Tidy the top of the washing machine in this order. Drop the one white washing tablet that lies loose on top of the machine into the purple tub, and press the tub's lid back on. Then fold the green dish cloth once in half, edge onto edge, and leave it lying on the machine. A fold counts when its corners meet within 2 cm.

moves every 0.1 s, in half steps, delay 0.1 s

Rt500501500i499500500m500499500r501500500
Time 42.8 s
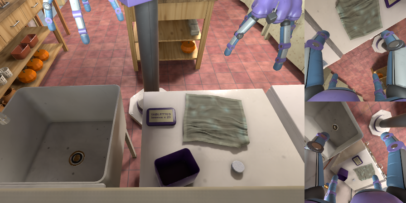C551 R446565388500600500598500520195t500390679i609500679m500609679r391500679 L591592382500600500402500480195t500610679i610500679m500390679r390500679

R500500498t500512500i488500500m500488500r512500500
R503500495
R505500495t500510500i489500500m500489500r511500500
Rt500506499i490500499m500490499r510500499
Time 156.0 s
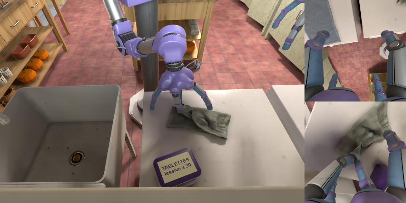C551 R523641354514597479477482404000t500488682i616500677m501507682r384500677 L641590399514599497417510445195t500610679i610500679m500390679r390500679

R496498499513534499500
R497500497511534498500
R494502499509536498500
R494502499506536499500
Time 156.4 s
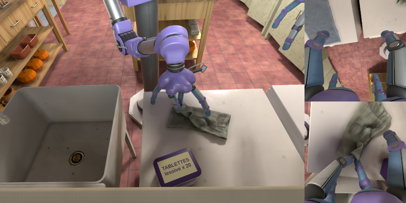C551 R522641355510598484454490412000t500488682i616500677m502507682r384500677 L641590399514599497417510445195t500610679i610500679m500390679r390500679

R497502497506536499500
R497502497509536498500
R495502497509534498500
R495504497507534497500
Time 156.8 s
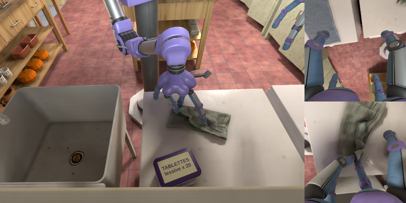C551 R521641354508599487432496427000t500489682i616500677m502507682r384500677 L641590399514599497417510445195t500610679i610500679m500390679r390500679

R497502497507532497500
R498502500504524499500
R498500500502516498500
hold
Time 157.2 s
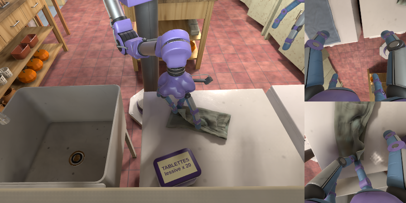C551 R521642354506599490419499442000t500489682i616500677m502507682r384500677 L641590399514599497417510445195t500610679i610500679m500390679r390500679

hold
hold
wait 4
R498502500502504498500
R498502500503508495500
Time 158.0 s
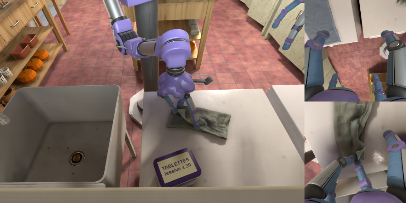C551 R520642354507599490418500443000t500489682i616500677m502507682r384500677 L641590399514599497417510445195t500610679i610500679m500390679r390500679

R497502497505514489500
R492502498506522483500
R490502498509526479500
R492504498509526479500
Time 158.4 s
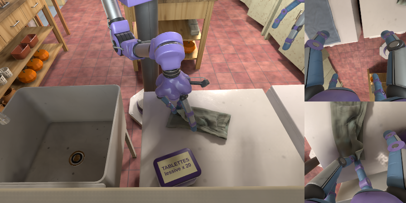C551 R520642354515599492412510454000t500489682i616500677m502507682r384500677 L641590399514599497417510445195t500610679i610500679m500390679r390500679

R492504498509526479500
R490506498509526477500
R488508497509526477500
R488512497509526477500
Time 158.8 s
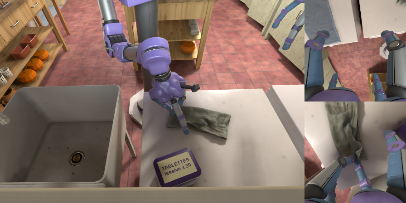C551 R518643353528596495407526473000t500489682i616500677m502507682r384500677 L641590399514599497417510445195t500610679i610500679m500390679r390500679

R487514495507526477500
R485516495507526479500
R485516495509526479500
R487516495508522481500
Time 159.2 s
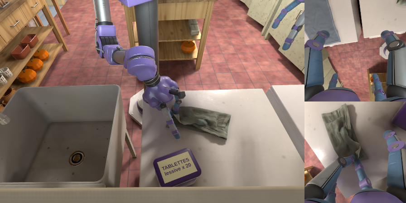C551 R516646352541591493409541493000t500488682i616500677m502507682r384500677 L641590399514599497417510445195t500610679i610500679m500390679r390500679

R487518495505518485500
R489520495502512490500
R491520496501506494500
R491520496501504496500
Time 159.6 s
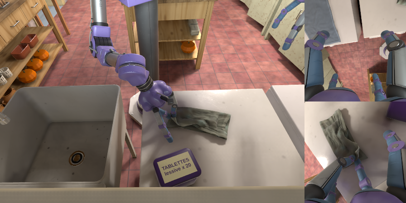C551 R514649351549587491413549505000t500488682i616500677m502507682r384500677 L641590399514599497417510445195t500610679i610500679m500390679r390500679

R491518494501504496500
R493518494
R495514497
R496508499
